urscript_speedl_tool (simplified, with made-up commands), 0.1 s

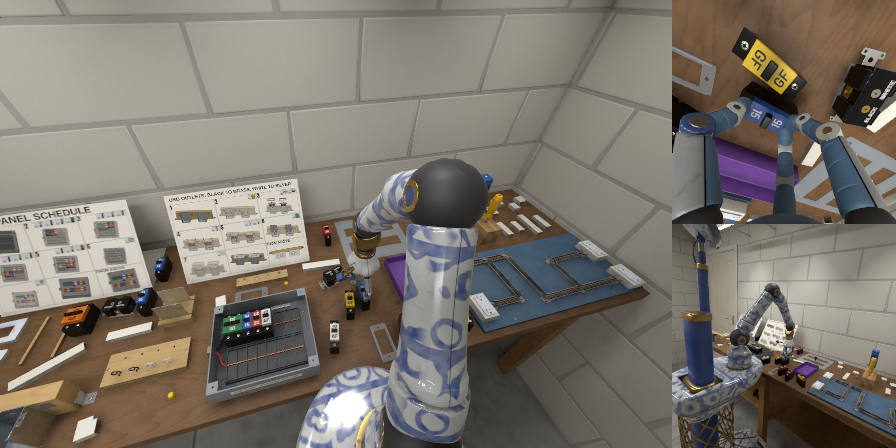R 79 682 474, 0 100 -1, -21 1 98, 27, tips 0 -48 148, 6 6 146, -6 5 146. Base. Camera 1625, 0 67 74, 100 0 0

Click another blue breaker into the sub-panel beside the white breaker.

speedl(in_tool([0.022, -0.006, -0.120, 0.00, 0.00, 0.00]), a=5)
rq_move(233)
set_thumb([0.000, 0.000, 0.000])
set_index([0.000, 0.000, 0.000])
set_middle([0.000, 0.000, 0.000])
set_base([0.000, 0.000, 0.00])
